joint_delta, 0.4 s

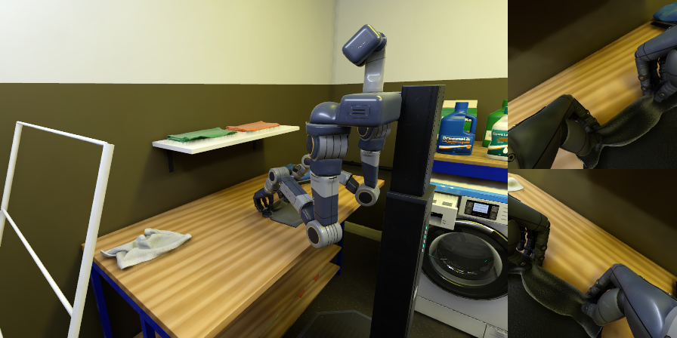R joints 34 6 -43 106 15 -72 4, 463 -106 827, -2 21 -98, 99 17 2, 5, tips 17 30 125, 20 51 126, 3 50 127, -13 48 122, -28 49 110. L joints -43 5 21 105 -5 -71 24, 453 36 826, 1 -21 -98, -100 3 -1, 3, tips 16 -32 124, 21 -50 126, 3 -50 126, -13 -47 122, -28 -49 109. Torso joints 580. Base. Camera -273 947 1354, 63 -72 -28, -76 -65 -3

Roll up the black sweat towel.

R527358534569477634394495t501533487i500482492m502488494r500500499l500500500 L462401460558401623624497t503469487i498519491m502510495r500500500l500500500
